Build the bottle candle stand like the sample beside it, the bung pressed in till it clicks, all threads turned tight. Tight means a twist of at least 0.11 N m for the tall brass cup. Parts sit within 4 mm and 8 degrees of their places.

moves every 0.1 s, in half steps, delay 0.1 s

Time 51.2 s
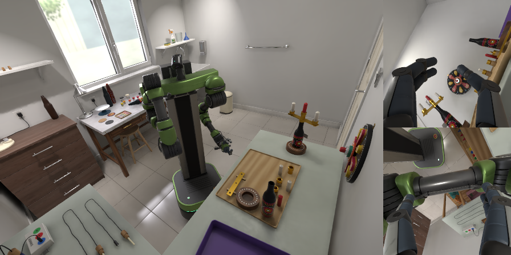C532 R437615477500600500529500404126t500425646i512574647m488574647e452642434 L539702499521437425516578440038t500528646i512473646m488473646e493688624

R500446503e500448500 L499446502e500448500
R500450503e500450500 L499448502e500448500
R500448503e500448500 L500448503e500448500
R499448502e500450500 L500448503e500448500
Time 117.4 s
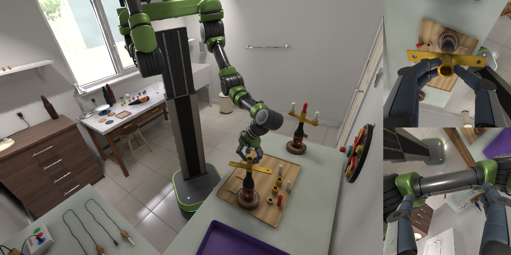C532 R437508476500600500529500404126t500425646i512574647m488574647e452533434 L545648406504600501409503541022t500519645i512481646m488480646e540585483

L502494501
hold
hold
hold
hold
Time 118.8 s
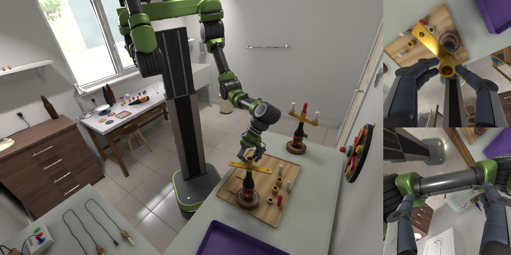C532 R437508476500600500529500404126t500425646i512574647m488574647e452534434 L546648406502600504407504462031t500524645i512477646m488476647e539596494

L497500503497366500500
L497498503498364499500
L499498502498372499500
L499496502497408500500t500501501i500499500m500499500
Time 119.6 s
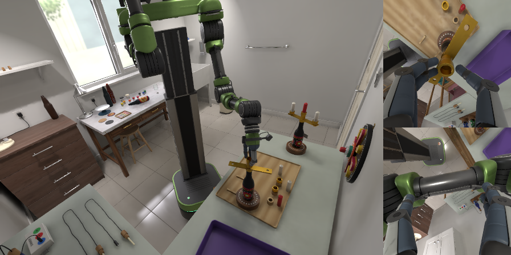C532 R437508476500600500529500404126t500425646i512574647m488574647e452534434 L546648405497600503500503400032t500525645i512476646m488475647e532605506

hold
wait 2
L499500504
hold
hold
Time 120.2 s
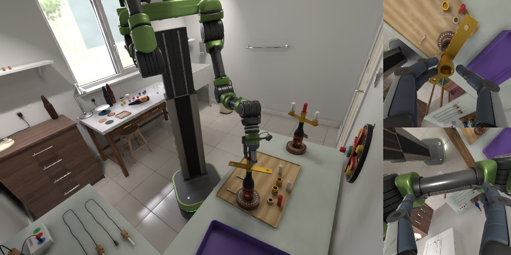C532 R437508476500600500529500404126t500425646i512574647m488574647e452534434 L546648405498600503501503400033t500526645i512476646m488475647e532605506

hold
Lt500497500i500504500m500504500
L499498502500504500500t500496500i500505500m500505500
L499498502500508500500t500496500i500505500m500505500
L499498502500520500500t500496500i500505500m500505500
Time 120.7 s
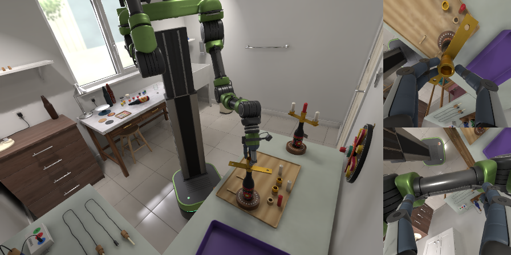C532 R437508476500600500529500404126t500425646i512574647m488574647e452534434 L546648406498600503500503400028t500524645i512478647m488478647e532605506

L499498504500554500500t500499500i500505500m500505500
L499498504500592500500t500496499i500503499m500503499
L500500503500618500500t500491497i500506498m500506498
L499500502500630500500t500486495i500508496m500508496
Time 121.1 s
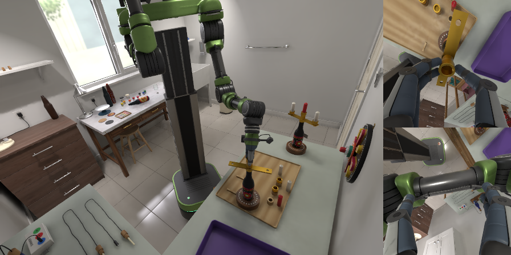C532 R437508476500600500529500404126t500425646i512574647m488574647e452534434 L546648406499600504466504406024t500522645i512481647m488481647e534604505

L499498502500632500500i500508497m500508497
L499498502499634502500i500509497m500509497
L499496502499632502500i500510497
L499496502499632502500
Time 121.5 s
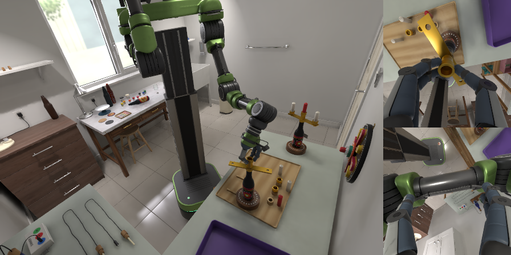C532 R437508476500600500529500404126t500425646i512574647m488574647e452534434 L546648406502600504410504456022t500520645i512481646m488481646e538598497

L497498503500632500500
L497498503502626501500
L497496503502590501500
L497496503502548501500
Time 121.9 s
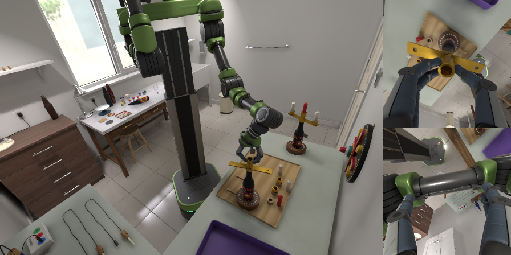C532 R437508476500600500529500404126t500425646i512574647m488574647e452534434 L546648406504600501404504529022t500520645i512481646m488481646e540588486

hold
hold
hold
hold
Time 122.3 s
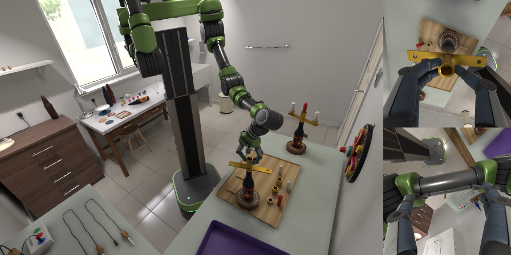C532 R437508476500600500529500404126t500425646i512574647m488574647e452533434 L545648406504600501409503541022t500521645i512481646m488481646e540584483

hold
hold
L500496503
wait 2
L500496503500496500500t500494499i500505499m500505499
L500496503500486500500t500501500i500501500m500501500
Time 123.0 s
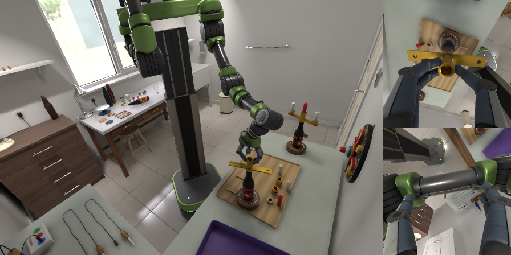C532 R437508476500600500529500404126t500425646i512574647m488574647e452533434 L546648406504600501409503541022t500520645i512481646m488481646e540584483

L500496503500450500500t500501500i500499500m500499500
L499498502498410499500t500502500i500497500m500497500
L500498503500380500500t500502500i500496500m500496500
L500498503499368502500
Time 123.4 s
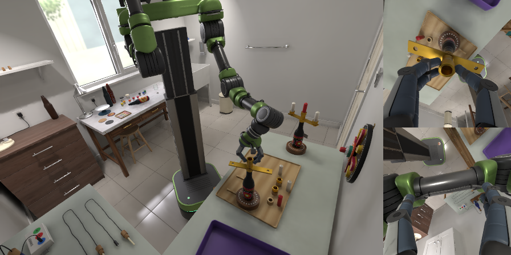C532 R437508476500600500529500404126t500425646i512574647m488574647e452533434 L546648405504600502402504519026t500523645i512480646m488480647e540588486

L500498503499366502500
L497498503499366502500
L497498503499366502500
L497498503497366500500i500499500m500499500
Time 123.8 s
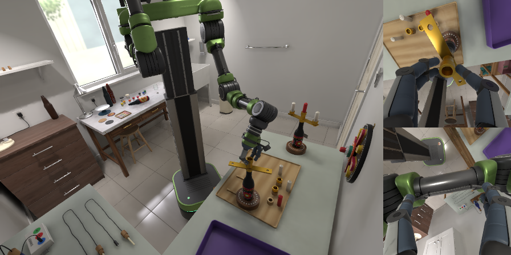C532 R437508476500600500529500404126t500425646i512574647m488574647e452534434 L546648406501600505422504437031t500525645i512477647m488477647e538598497

L499498502498364499500i500498500
L499498502498372499500t500501500m500499500
L499498502497408500500m500499500
L497498500
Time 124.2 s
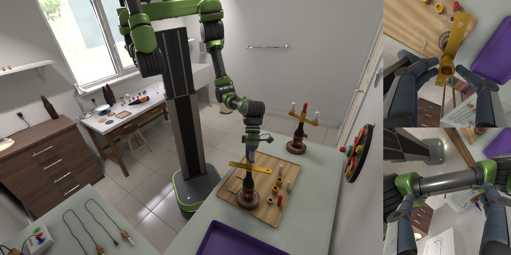C532 R437508476500600500529500404126t500425646i512574647m488574647e452534434 L546648406498600504488504401032t500525645i512475647m488476647e533604505

hold
hold
hold
hold
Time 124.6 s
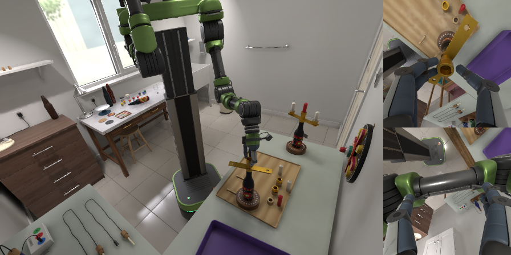C532 R437508476500600500529500404126t500425646i512574647m488574647e452534434 L546648405497600503501503400033t500526645i512475647m488475647e532605506

hold
hold
L499500504
hold
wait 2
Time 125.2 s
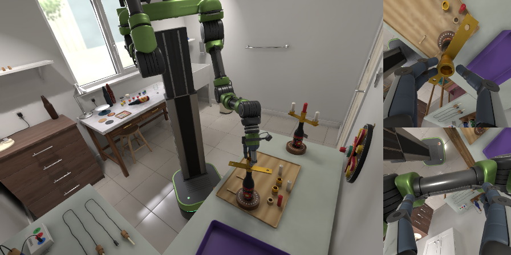C532 R437508476500600500529500404126t500425646i512574647m488574647e452534434 L546648405497600503501503400033t500526645i512475647m488475647e532605506

Lt500496500i500504500m500505500
L499498502500504500500i500505500
L499498502500510500500t500496500i500505500m500505500
L499498502500520500500t500496500i500505500m500505500
L499498504500554500500t500501500i500505500m500501500
L499500504500590500500t500496499i500503499m500504499
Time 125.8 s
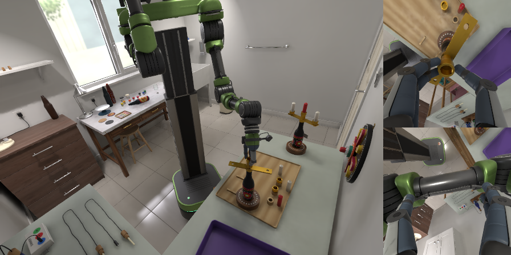C532 R437508476500600500529500404126t500425646i512574647m488574647e452534434 L546648405498600503496503400025t500522645i512480647m488480647e532605506

L500500503500618500500t500491496i500506497m500507497
L499498502500628500500t500486495i500508496m500510496
L499498502500632500500i500508497
L499496502499634502500m500509497
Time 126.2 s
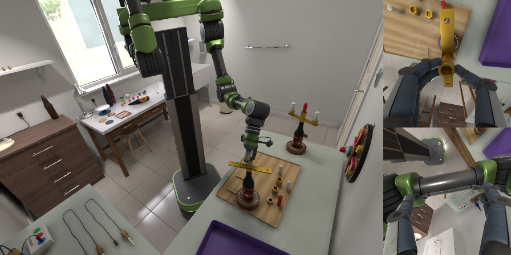C532 R437508476500600500529500404126t500425646i512574647m488574647e452534434 L546649406500600504449504414022t500521645i512482646m488482646e536602502

L499496502499634502500
L499496502499632502500
L497496503500632500500
L497496503502626501500
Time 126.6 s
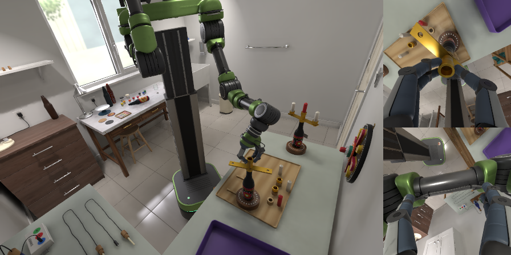C532 R437508476500600500529500404126t500425646i512574647m488574647e452534434 L546649406503600503401504484022t500520644i512482646m488482646e540594492

L497496503502590501500
L497496503502548501500
hold
hold
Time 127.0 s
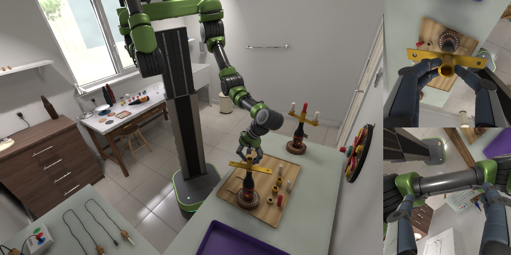C532 R437508476500600500529500404126t500425646i512574647m488574647e452534434 L545649406504600501408503540022t500520644i512482646m488482646e540585483

hold
hold
hold
hold
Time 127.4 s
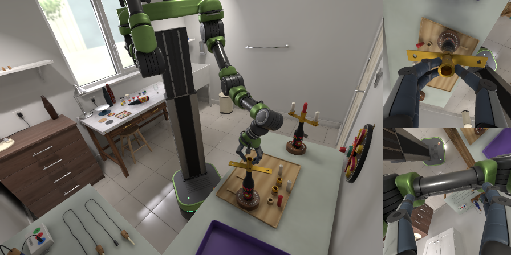C532 R437508476500600500529500404126t500425646i512574647m488574647e452533434 L545649406504600501409503541022t500520644i512482646m488482646e540584483

L500494503
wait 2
L500496503500496500500t500491497i500506498m500507498
L500496503500486500500t500497499i500502499m500502499
L500496503500450500500t500501500i500499500m500499500
L499496502498410499500t500502500i500498500m500498500
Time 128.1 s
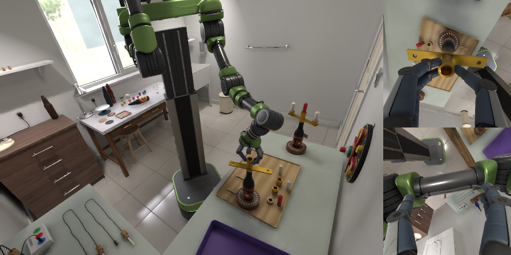C532 R437508476500600500529500404126t500425646i512574647m488574647e452533434 L546649406504600501409503540022t500520644i512482646m488481646e540584483

L499496502497380500500t500503500i500497500m500497500
L499498504499368502500i500497500
L499498504499366502500
L499498504499366502500
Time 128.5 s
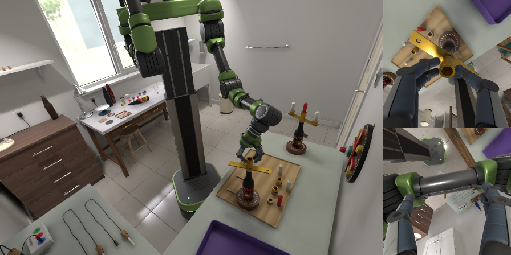C532 R437508476500600500529500404126t500425646i512574647m488574647e452533434 L546648405503600503402504481029t500524645i512478646m488478647e540593491

L499498502499366502500
L499498502499366502500
L499498502500364500500i500499500m500498500
L499498502498372499500
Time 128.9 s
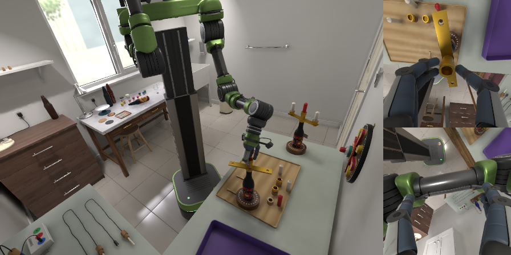C532 R437508476500600500529500404126t500425646i512574647m488574647e452534434 L546648406500600505436504423030t500525645i512477646m488477647e536602502

L499498502497408500500t500501500i500498500
L497498500m500499500
Lt500501501
hold
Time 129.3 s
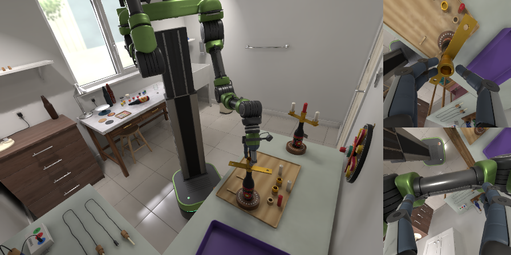C532 R437508476500600500529500404126t500425646i512574647m488574647e452534434 L546648405497600503497503400032t500525645i512476646m488476647e532605506

hold
hold
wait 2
L499500504
hold
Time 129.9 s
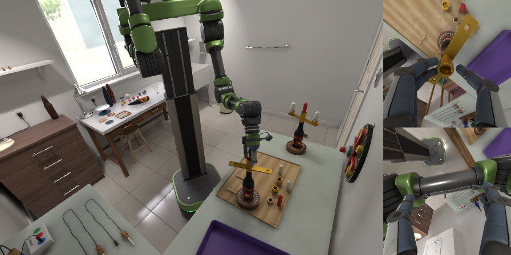C532 R437508476500600500529500404126t500425646i512574647m488574647e452534434 L546648405497600503501503400033t500526646i512475646m488475647e532605506

L499500504
hold
hold
Lt500495500i500507500m500505500
L499498502501504498500i500509500
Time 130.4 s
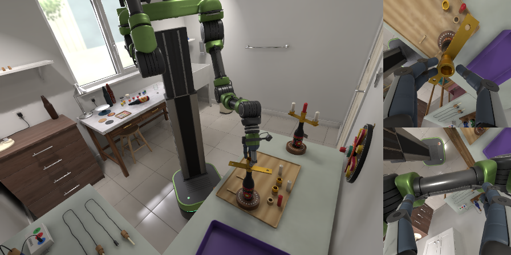C532 R437508476500600500529500404126t500425646i512574647m488574647e452534434 L546648406497600503500503400033t500526646i512475646m488475647e532605506

L499498502501508498500t500494500i500504500m500505500
L499498502500520500500t500499500i500499500m500505500
L499500504500554500500t500498500i500501500m500501500
L499500504500592500500t500494497i500506498m500504498
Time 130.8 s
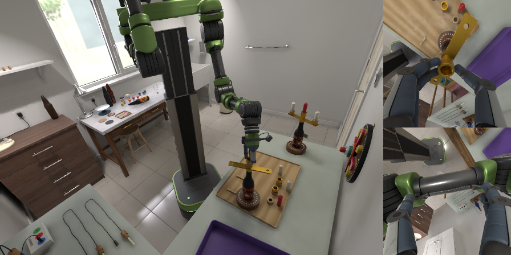C532 R437508476500600500529500404126t500425646i512574647m488574647e452534434 L546648406498600504493503400026t500522646i512479647m488480647e532605506

L500500503500618500500t500489496i500510497m500506497
L499498502499630502500t500491497i500507498m500505498
L499496502499632502500t500491497i500507498m500506498
L499496502499634502500
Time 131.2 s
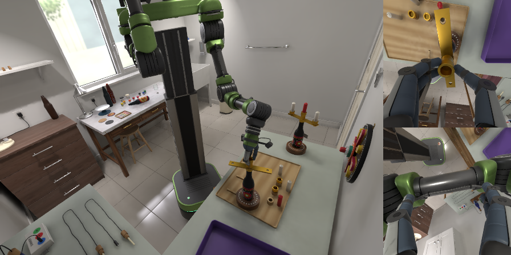C532 R437508476500600500529500404126t500425646i512574647m488574647e452534434 L546649406501600505433504425022t500520645i512481646m488481646e536602502

L499496502499632502500t500489497i500509498m500507498
L499496502499632502500t500491497i500508498m500506498
L499496502500632500500t500490497i500509498m500507498
L497496503502626501500t500491497i500508497
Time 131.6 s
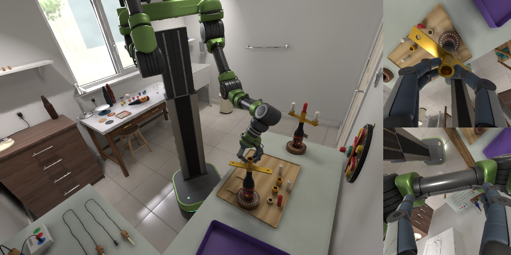C532 R437508476500600500529500404126t500425646i512574647m488574647e452534434 L546649406504600502400504493022t500520645i512481646m488481646e539594492

L497496503502590501500
Lt500490497i500509497
L499496504500516500500
L499496504500504500500
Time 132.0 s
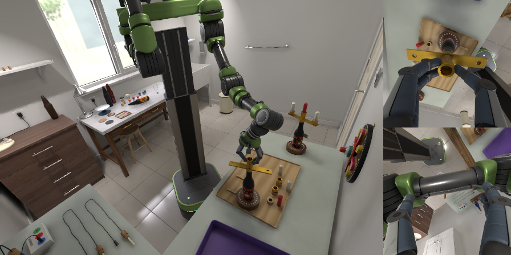C532 R437508476500600500529500404126t500425646i512574647m488574647e452534434 L545649406504600501408503540022t500520645i512481646m488481646e540585483

hold
hold
hold
L500496503500496500500t500495498i500504499m500504499
L500496503500486500500t500499500i500501500m500501500
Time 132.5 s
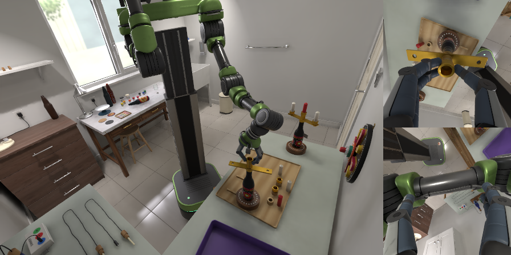C532 R437508476500600500529500404126t500425646i512574647m488574647e452533434 L545649406504600501409503542022t500520645i512481646m488481646e540584483

L500498503500448500500t500501500i500499500m500498500
L500498503498410499500t500502500i500497500m500497500
L500498503498380499500t500503500i500496500m500496500
L500498503499368502500
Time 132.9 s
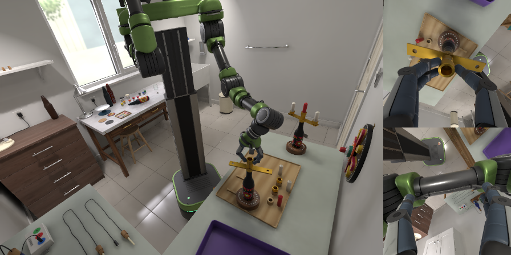C532 R437508476500600500529500404126t500425646i512574647m488574647e452533434 L546649406504600502404503527025t500522646i512480646m488479646e540588486

L500498503499366502500t500502500
L497498503499364502500
L497498503499366502500
L497498503499364502500i500499500
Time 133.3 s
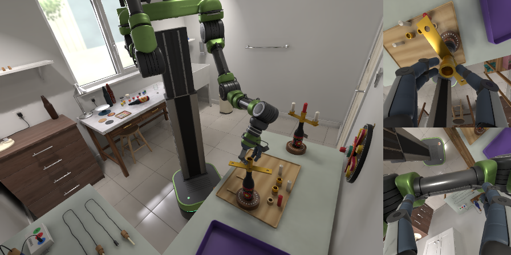C532 R437508477500600500529500404126t500425646i512574647m488574647e452534434 L546648406502600504412504454032t500525646i512477647m488476646e538598497

L499498502498366499500m500499500
L499498502498372499500i500499500
L497498500497410500500i500499500
L497498500497452500500
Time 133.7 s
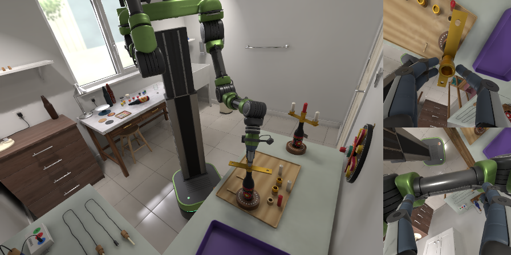C532 R437508476500600500529500404126t500425646i512574647m488574647e452534434 L546649406499600505471504404033t500526646i512476647m488476646e533604505

hold
hold
hold
L500498503500500500500
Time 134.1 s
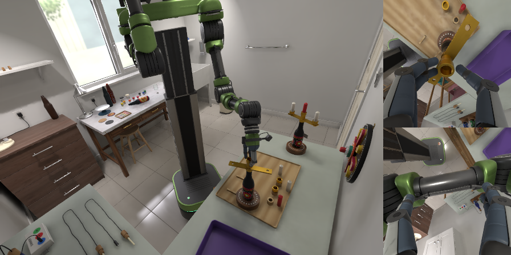C532 R437508476500600500529500404126t500425646i512574647m488574647e452534434 L546648405498600503501503400033t500526646i512475647m488475646e532605506

Lt500495500i500505500m500505500
L499498504500502500500
L499498504500506500500t500495500i500505500m500505500
L497498503500512500500i500505500m500505500
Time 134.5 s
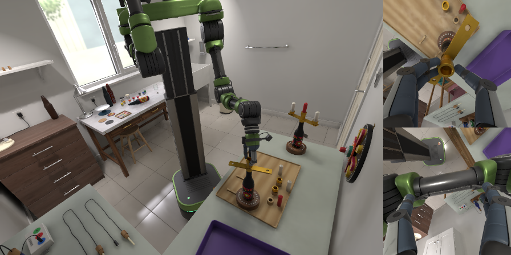C532 R437508476500600500529500404126t500425646i512574647m488574647e452534434 L546648406498600503500503400026t500522646i512479647m488479647e532605506

L499498502500536500500i500501500m500501500
L499500502500574500500t500493498i500504499m500503499
L500500503500606500500t500488495i500507497m500507497
L500500503500626500500t500486494i500510496m500510496
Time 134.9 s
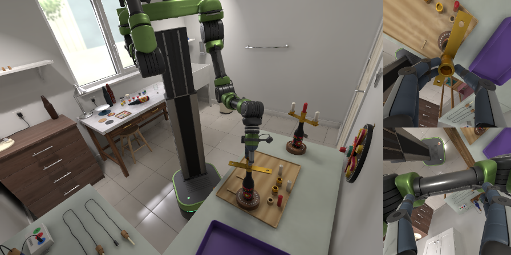C532 R437508476500600500529500404126t500425646i512574647m488574647e452534434 L546648406499600504474504403023t500521646i512480647m488480647e533605505

L499498502500632500500t500487495
L499498502499632502500t500488496
L497498503499632502500
L497498503499632502500
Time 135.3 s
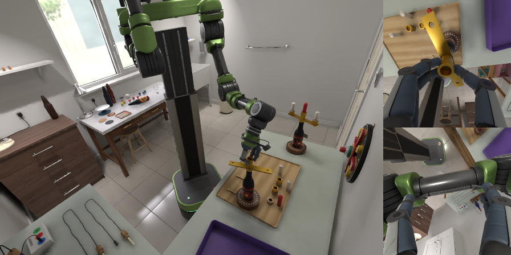C532 R437508476500600500529500404126t500425646i512574647m488574647e452534434 L546649406502600504415504448022t500519645i512481646m488480646e537599498

L499498502500634500500
L499498502502634501500
L499496504502610501500
L498496506502568501500
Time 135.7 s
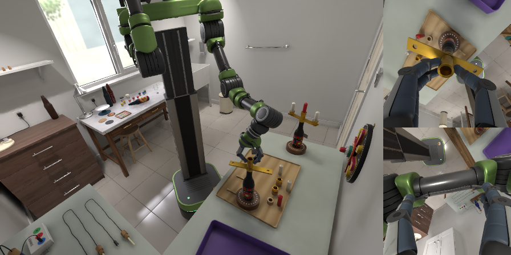C532 R437508476500600500529500404126t500425646i512574647m488574647e452534434 L546649406504600502401504513022t500520645i512481646m488480646e540589487

hold
hold
hold
hold
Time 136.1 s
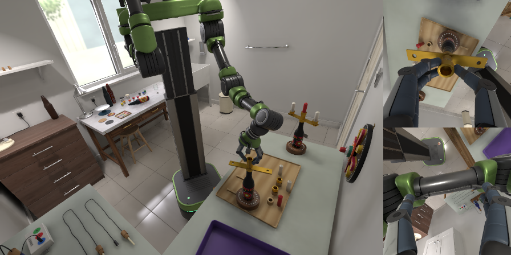C532 R437508476500600500529500404126t500425646i512574647m488574647e452533434 L545649406504600501409503542022t500520645i512481646m488480646e540585483

hold
hold
L500496500
hold
hold
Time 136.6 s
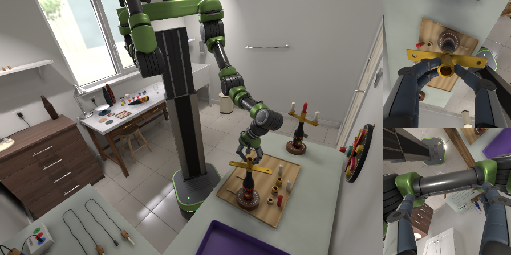C532 R437508476500600500529500404126t500425646i512574647m488574647e452533434 L546649406504600501409503541022t500520645i512481646m488480646e540585483

L500496503
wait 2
L500496503500496500500t500494499i500505499m500505499
L500496503500486500500t500501500i500501500m500501500
L500496503500450500500t500501500i500498500m500498500
L500498503500410500500t500502500i500497500m500497500
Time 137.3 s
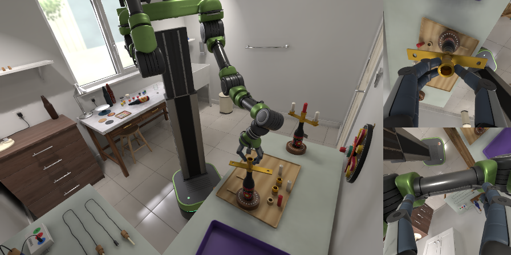C532 R437508476500600500529500404126t500425646i512574647m488574647e452533434 L546648406504600501408503539023t500521645i512480647m488480646e540584483

L499498504499380502500t500502500i500496500m500496500
L497498503499368502500m500498500
L499498504499366502500t500502500
L499498502499366502500t500501499
